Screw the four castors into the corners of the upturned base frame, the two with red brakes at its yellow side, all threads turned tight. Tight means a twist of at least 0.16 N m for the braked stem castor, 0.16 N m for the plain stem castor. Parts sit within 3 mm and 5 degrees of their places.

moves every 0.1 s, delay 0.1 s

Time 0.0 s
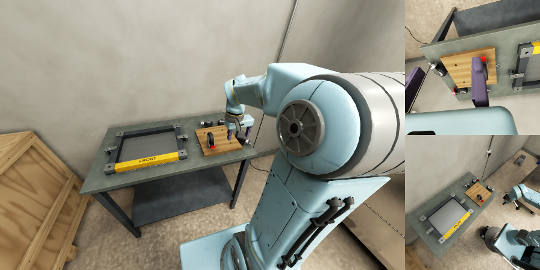C540 R529596355501600499404500473072e536524277

hold
B500500504
B502500516
B504500532
B505500546
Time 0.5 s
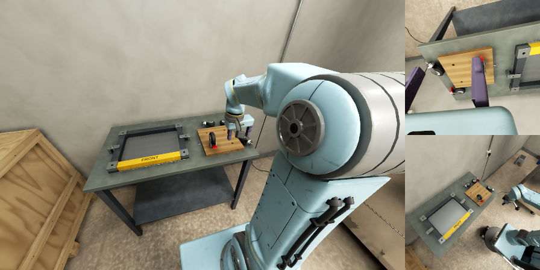C539 R529596355501600499404500473072e536524277

B506500558
B507499567
B508499571
B508499570
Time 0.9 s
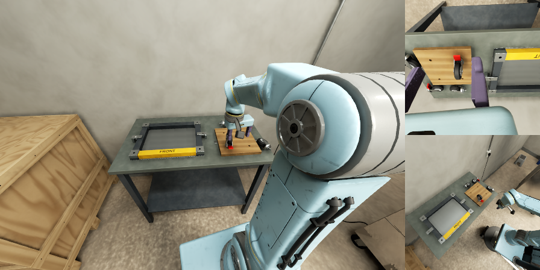C540 R529596355501600499404500473072e536524277

B507498566
B504498558
B501500548
B500501535
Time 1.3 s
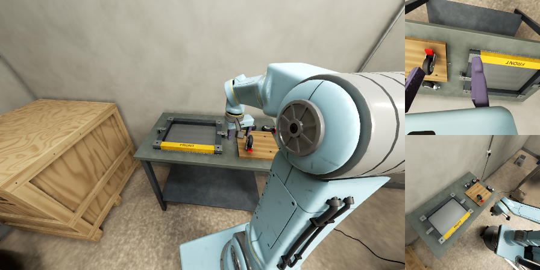C540 R529596355501600499404501473072e536524277

B500500519
hold
hold
hold
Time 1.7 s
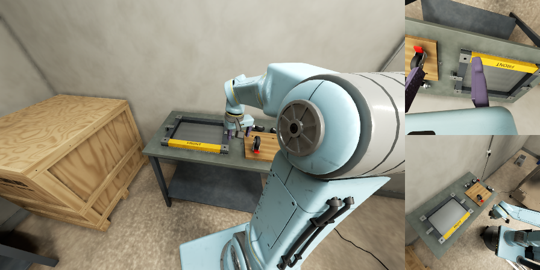C540 R529596355501600499404501473072e536524277

hold
hold
hold
R508506511502497500460
R516512523504494500460
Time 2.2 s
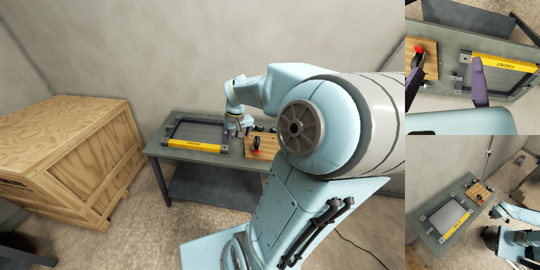C540 R529596355501600499404500473072e536524277

R523518534505492500460
R526520539507489501460
R531523544509486500467
R533525547511484499500
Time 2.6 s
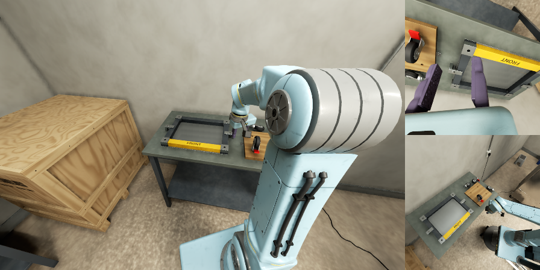C539 R538603368499600507408502462038e536525288

R533525548512483498500
R533525547512482498500
R533525548513482497500
R532524547514482496500
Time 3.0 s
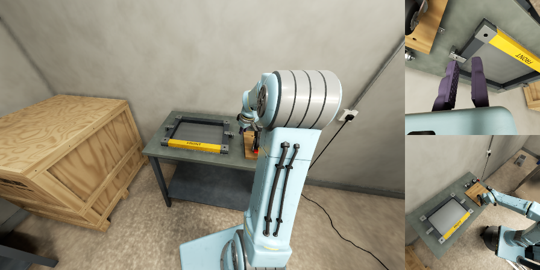C539 R552614388497598522421511440019e539530305

R532524547515481495500
R533525548515481494500
R533525548514482494500
R533524547514483493500
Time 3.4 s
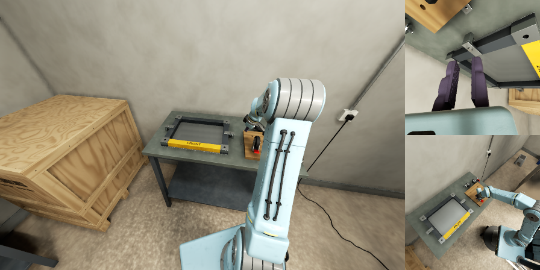C540 R566625408495592539441529425019e550538320

R533524547514484492500
R532523547514485492500
R532523547513486492500
R532524546512487492500
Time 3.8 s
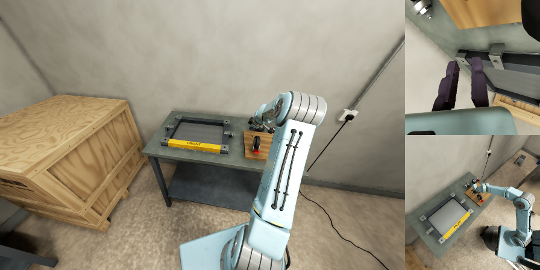C539 R580635429493583555465549420019e568552332

R528524544511489492500
R525524541510491494500
R516521534507494496500
R509518525504497497500
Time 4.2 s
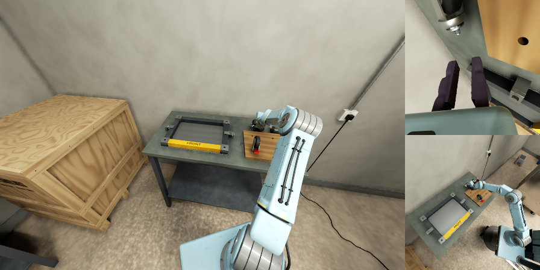C540 R592646448491575565485564425019e582572342

R502510514
R500504505
hold
hold
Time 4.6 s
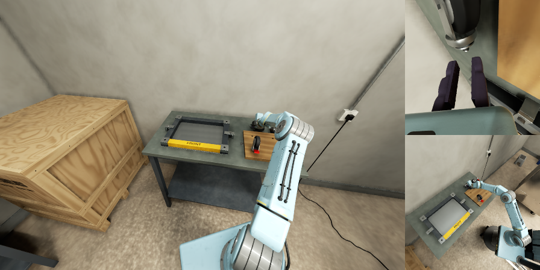C539 R594651454491573568489567426019e583581347

R497506508500499500500
R494512516
R493518521499499500500
R494518519
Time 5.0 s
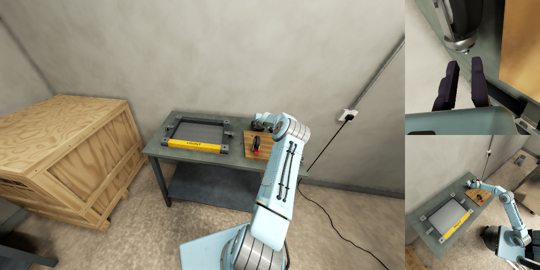C540 R593654458491573568489567426019e582585350

R496516515500499500500
R498511511
R500505507
R500500504
